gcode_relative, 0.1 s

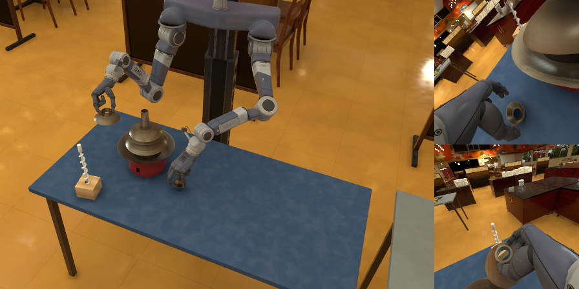R 535 -364 315, 54 42 -73, 61 -79 0, 23, tips 15 20 124, 15 70 125, 6 45 63, -10 43 56, -22 42 51. L 590 -30 66, 0 0 -100, -79 61 0, 75, tips 15 -2 124, 23 -91 126, 6 -92 125, -10 -40 66, -21 -39 59. Base. Camera 1826 325 1338, -76 -12 -64, -21 98 6

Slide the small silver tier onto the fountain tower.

T1 G91 G1 X-8.1 Y15.7 Z15.1 A-0.1 B0.0 C2.4 S7.6
T2 G91 G1 X0.0 Y0.0 Z0.0 A0.0 B0.0 C0.0 S74.7
